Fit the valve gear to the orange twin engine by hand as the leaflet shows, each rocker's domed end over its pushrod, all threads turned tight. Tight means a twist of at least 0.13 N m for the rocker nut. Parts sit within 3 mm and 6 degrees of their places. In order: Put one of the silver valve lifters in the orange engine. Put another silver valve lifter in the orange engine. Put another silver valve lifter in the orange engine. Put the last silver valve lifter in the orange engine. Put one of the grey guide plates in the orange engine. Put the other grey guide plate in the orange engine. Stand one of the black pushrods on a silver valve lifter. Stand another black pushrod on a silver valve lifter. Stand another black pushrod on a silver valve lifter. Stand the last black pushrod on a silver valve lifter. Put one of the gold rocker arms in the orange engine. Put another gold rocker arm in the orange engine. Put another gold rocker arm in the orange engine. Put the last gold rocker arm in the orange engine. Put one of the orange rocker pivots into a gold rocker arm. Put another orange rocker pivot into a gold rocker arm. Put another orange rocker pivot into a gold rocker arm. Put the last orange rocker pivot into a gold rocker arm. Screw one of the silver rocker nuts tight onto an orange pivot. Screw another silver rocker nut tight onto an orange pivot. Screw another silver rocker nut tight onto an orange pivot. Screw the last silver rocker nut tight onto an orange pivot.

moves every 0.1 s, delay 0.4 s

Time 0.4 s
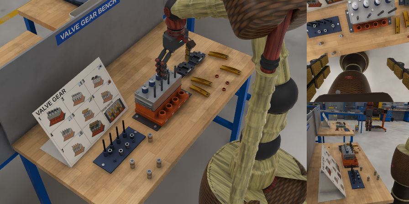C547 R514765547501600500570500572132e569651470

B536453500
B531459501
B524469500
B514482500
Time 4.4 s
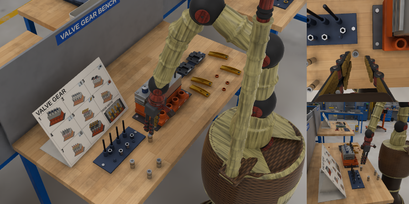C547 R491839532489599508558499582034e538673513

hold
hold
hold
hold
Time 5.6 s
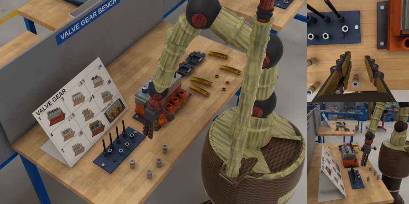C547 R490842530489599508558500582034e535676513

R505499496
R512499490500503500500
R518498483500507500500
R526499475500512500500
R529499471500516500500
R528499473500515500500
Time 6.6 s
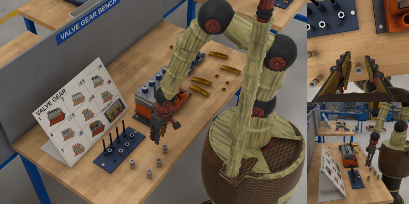C547 R500842521490599510569500572034e547677505

hold
hold
R502504500
R502509500
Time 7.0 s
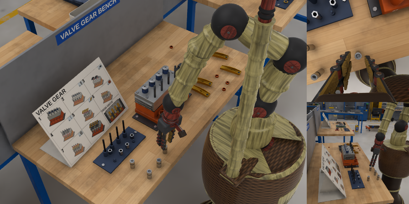C547 R506842515491599511577500564034e554678501

R502513500
R501513500
R501512500
R502510500
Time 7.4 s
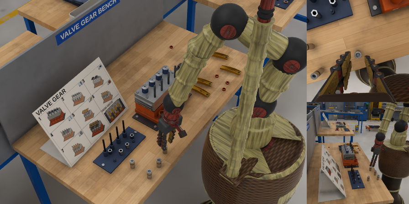C547 R506843515491599511577500564034e553678501

R502505500
hold
hold
hold
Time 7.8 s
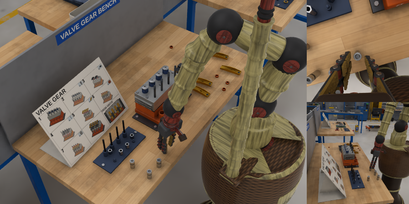C547 R507849515491599511577500564034e551683501

R501499500500500500477
hold
hold
hold
hold
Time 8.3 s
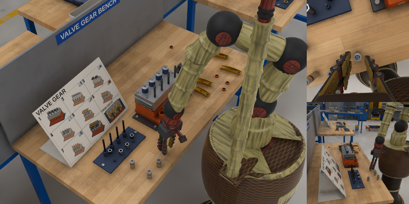C547 R507850515491599511577500564034e551684501

hold
hold
hold
hold
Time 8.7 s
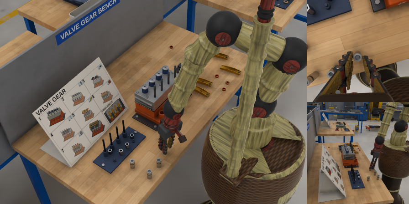C547 R507850515491599511577500564025e551684501

hold
hold
hold
hold
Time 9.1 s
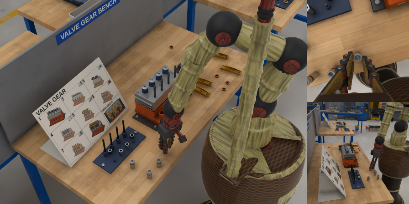C547 R507850515491599511577500564020e551684501

R501498500
R501497500
R501494500
R504490507
R506486517
R510483532500498500500
R512483544500497500500
R515484553501495500500
R516485556501494499500
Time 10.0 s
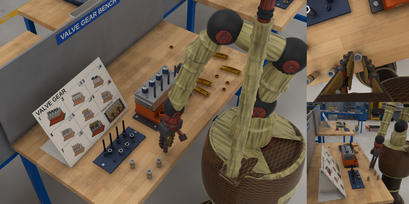C547 R507848517491599511577500564020e551683502

R517484557501493499500
R517485558501493499500
R517486559501493499500
R517486559501493499500
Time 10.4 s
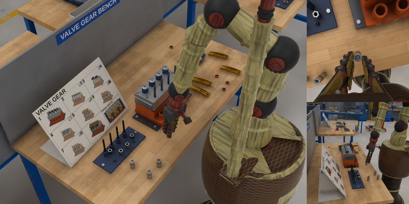C547 R511843531490599509574501567020e549675512

R517485561501493499500e513493533
R519485567501492500500e516494532
R522484575501492500500e530499534
R528486587500491499500e534504540
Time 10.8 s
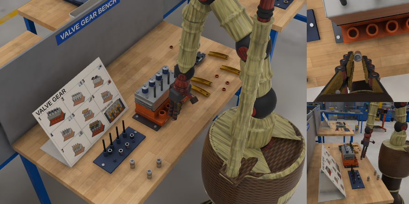C547 R517838556490599508567501574020e543668533

R533491594499491498500e535510543
R540491596e535510543
R544492587499494494500e544520518
R545494572e555540481
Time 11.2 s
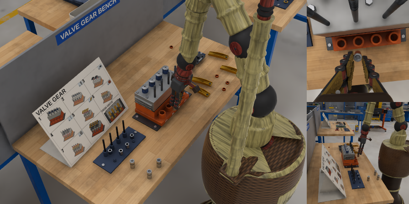C547 R518834567487599510564501577020e545664540

R544494554e546536475
R537490540e536527473
Re532541456
Re522535460
